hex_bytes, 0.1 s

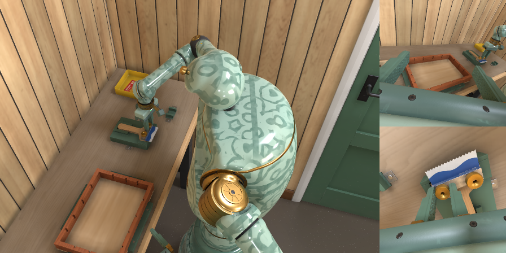R -170 1222 1077, 1 100 0, -47 0 -88, 24. L -143 1010 439, -63 15 77, 77 -3 64, 110. Base. Camera 2138, 0 75 66, 100 -1 0

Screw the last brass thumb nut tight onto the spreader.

8027FC80480C7FCA6DFFF800800800800800800000800800800
